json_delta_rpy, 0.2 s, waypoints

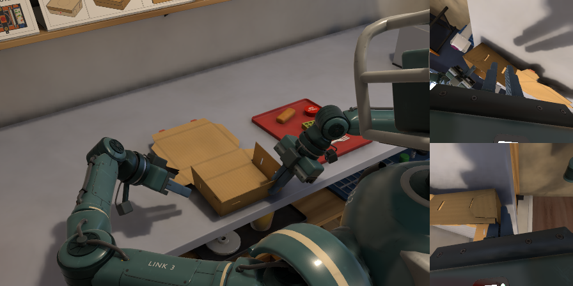R 459 -92 32, 27 52 -81, -96 3 -29, 1. L 540 105 60, -12 -74 -66, 96 9 -28, 17. Base. Camera -258 570 789, 69 -48 -55, -57 -82 0

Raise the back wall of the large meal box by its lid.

{"right": {"position": {"x": -2.9, "y": -0.3, "z": -1.5}, "rotation": {"roll": -0.5, "pitch": -6.1, "yaw": 0.3}, "grip": 0.00}, "left": {"position": {"x": 27.8, "y": 9.6, "z": 11.1}, "rotation": {"roll": -7.0, "pitch": 9.9, "yaw": 8.1}, "grip": 0.17}, "base": {"forward": -0.1, "left": 0.1, "turn_left": 0.0}}
